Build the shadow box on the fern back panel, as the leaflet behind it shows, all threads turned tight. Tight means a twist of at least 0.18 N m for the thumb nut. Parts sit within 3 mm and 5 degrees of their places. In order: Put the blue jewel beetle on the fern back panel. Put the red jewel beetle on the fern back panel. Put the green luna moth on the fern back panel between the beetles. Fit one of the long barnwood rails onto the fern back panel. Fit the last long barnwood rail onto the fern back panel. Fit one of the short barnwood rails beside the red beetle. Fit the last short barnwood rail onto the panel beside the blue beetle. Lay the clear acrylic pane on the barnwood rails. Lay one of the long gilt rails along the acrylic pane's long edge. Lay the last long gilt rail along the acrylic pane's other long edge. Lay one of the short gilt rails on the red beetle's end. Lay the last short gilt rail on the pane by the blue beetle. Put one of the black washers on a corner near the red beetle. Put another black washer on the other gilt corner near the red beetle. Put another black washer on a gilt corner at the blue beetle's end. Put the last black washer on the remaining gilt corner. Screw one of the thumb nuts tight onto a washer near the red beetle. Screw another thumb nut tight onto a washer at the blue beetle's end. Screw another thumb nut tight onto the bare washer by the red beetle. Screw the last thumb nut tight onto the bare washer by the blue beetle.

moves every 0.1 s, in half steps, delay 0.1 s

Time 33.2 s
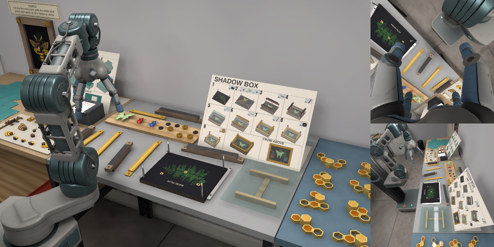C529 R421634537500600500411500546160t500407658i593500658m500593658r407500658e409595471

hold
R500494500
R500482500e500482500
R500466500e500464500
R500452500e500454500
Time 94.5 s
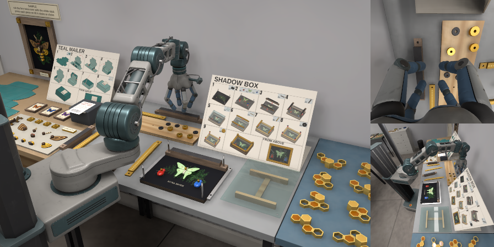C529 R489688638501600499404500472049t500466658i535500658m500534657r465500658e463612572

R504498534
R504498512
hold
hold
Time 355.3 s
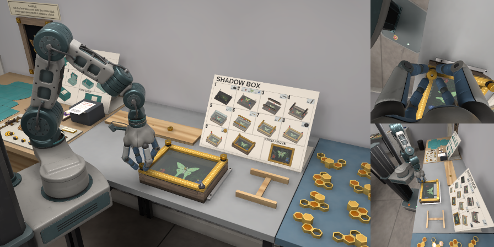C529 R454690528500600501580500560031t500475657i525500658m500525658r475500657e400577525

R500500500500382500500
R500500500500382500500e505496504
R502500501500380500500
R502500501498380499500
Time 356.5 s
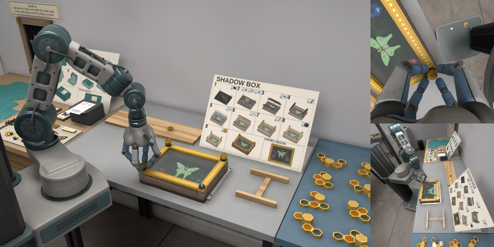C529 R455690529500600500402500521031t500475657i525500658m500525657r475500657e400578523

hold
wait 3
R500502500
hold
R500500500
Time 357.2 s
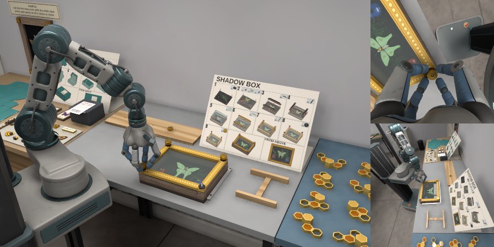C529 R454690529500600500402500522031t500475657i525500658m500525657r475500657e400578523

hold
Rt500505500i495500500m500495500r505500500
hold
R500502500500506500500t500505500i494500500m500495500
R500502500500514500500t500505500i494500500m500495500r505500500
R500500500500540500500t500501500i499500500m500495500r505500500
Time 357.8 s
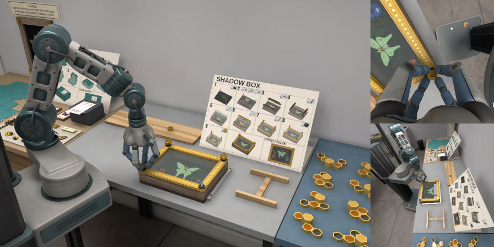C529 R454690529500600500403500523023t500479658i521500658m500521658r479500657e400578523

R500500500500580500500t500503498i495500497m500496498r504500498
R500500500500608500500t500508495i486500492m500487493r512500493
R500502500500616500500t500514492i478500488m500480488r520500488
R500500500500618500500t500515492i477500487m500478487r522500487
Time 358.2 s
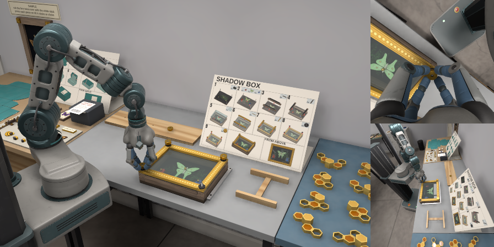C529 R454691529500600500434500575019t500481657i519500657m500519657r481500657e401577525

R500498500500620500500t500514493m500479488r521500488
R500498500500620500500i478500488
R500498500500620500500
R500498500500620500500
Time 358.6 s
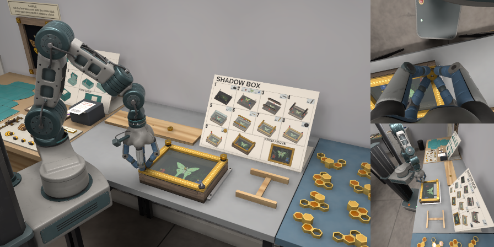C529 R454691529500600500515500599018t500481656i518500657m500518657r481500657e402576527

R500498500500620500500
R500500500500620500500
R500500500502620501500
R500498500502620501500
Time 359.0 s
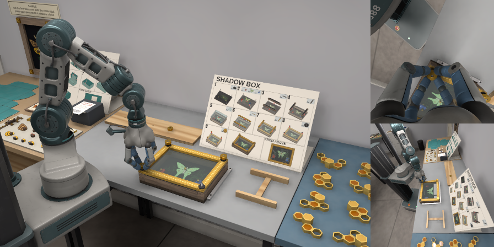C529 R454691529500600500579500561018t500481656i518500657m500518657r481500657e403575528

R500498500500618500500e498502499
R500500500500618500500
R500498500500620500500
R500500500500620500500
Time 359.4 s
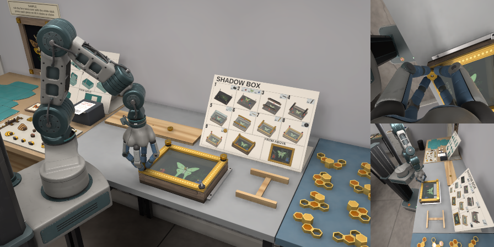C529 R454691529500600500595500468018t500481656i518500657m500519657r481500657e403575528

R500500500500620500500e497502497
R500498500501620498500
R500498500501620498500
R500500500500620500500
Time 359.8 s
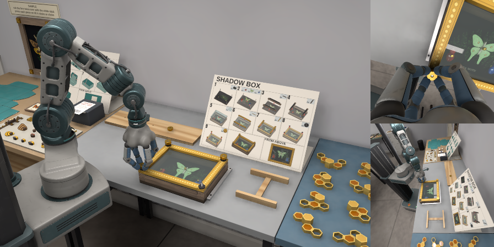C529 R455691529501600500536499407018t500481656i518500657m500519657r481500657e403575528

R500498500502620501500e499502497
R500498500502620501500
R500498500500620500500
R500500500500620500500
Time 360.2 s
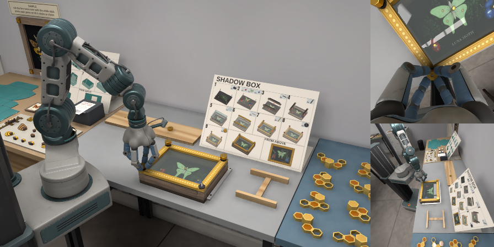C529 R454691528500600500461500408018t500481657i518500657m500518657r481500657e403575528

R500498500500618500500
R500498500500592500500
R500498500500548500500
hold
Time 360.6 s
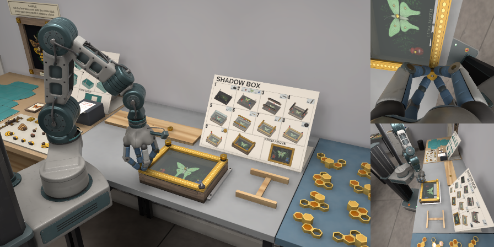C529 R454691528500600500407500464018t500481656i518500657m500518657r481500657e404574529

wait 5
R500496500
hold
hold
Rt500507497i489500495m500489495r511500495
R500496500500498500500t500499500i501500500m500501500r501500500
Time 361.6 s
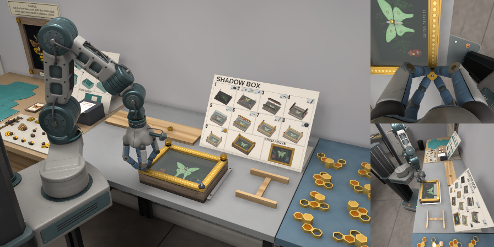C529 R454691528500600500405500469018t500481657i518500657m500519657r481500657e404574529

R500496500500490500500t500498500i502500500m500502500r498500500
R500498500500476500500t500496500i504500500m500504500r496500500
R500498500500440500500r497500499
R500500500500404500500
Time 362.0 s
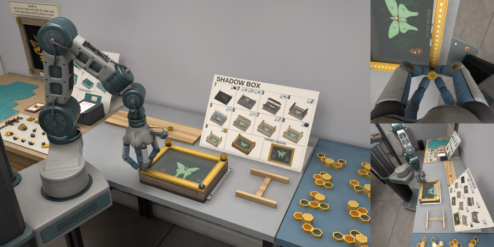C529 R454690529500600500410500457025t500478657i522500658m500522657r478500657e403574529

R500500500500386500500i502500500m500502500r498500500
R500500500500382500500t500499500e494506493
R500500500500380500500
R498498499500380500500i501500500m500501500
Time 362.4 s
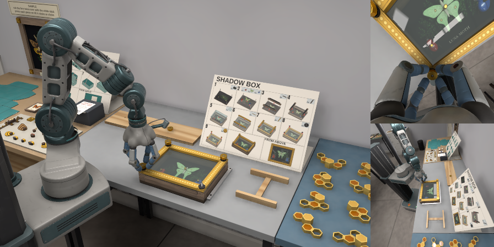C529 R455690529500600500471500404029t500476657i524500658m500524657r476500657e403575528

R503500499500380500500t500499501
R500500500500380500500r499500501
R498500499500382500500
R500500500500382500500
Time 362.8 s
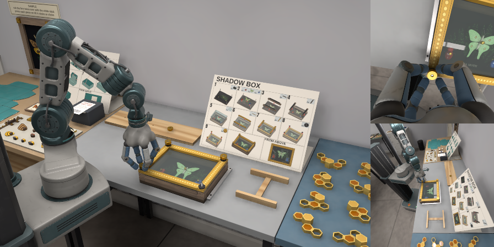C529 R454690529500600500555500416030t500475658i525500658m500525657r476500657e402575527

R502500501500380500500e495506491
R500500500500380500500
R498500499500380500500
R502500501500380500500
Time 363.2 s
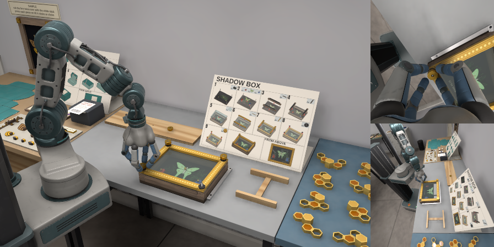C529 R454690528500600500599500488031t500475658i525500658m500525657r475500658e401576526

R502500501500382500500
R500498500498382499500
R500500500498380499500
R500500500500380500500
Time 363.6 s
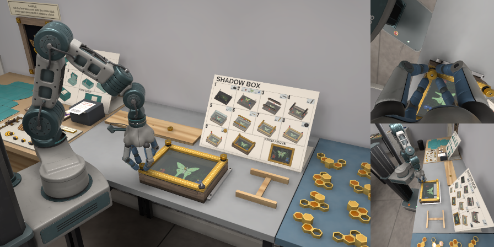C529 R455690529500600500573500568031t500475658i525500658m500525657r475500658e401577525

R500500500500380500500
R500500500500380500500
R500500500500382500500
R500500500500382500500
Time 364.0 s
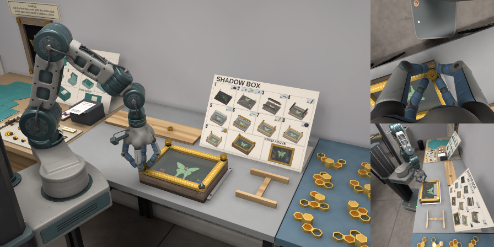C529 R455690529500600500494500600031t500475658i525500658m500525657r475500658e401577525

R500500500500380500500e500496504
R501500498498380499500
R503500499498380499500
R498498499500388500500
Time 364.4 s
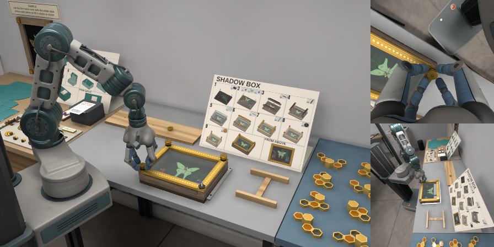C529 R455690529500600500420500560031t500475658i525500658m500525657r475500658e401577525

R498498499500430500500
R502500501500474500500
hold
hold
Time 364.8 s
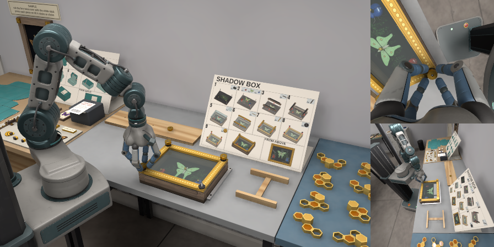C529 R455690529500600500402500521031t500475658i525500658m500525657r475500658e400578524

hold
hold
R500502500
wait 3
Rt500506500i495500500m500495500r506500500
R500502500500502500500
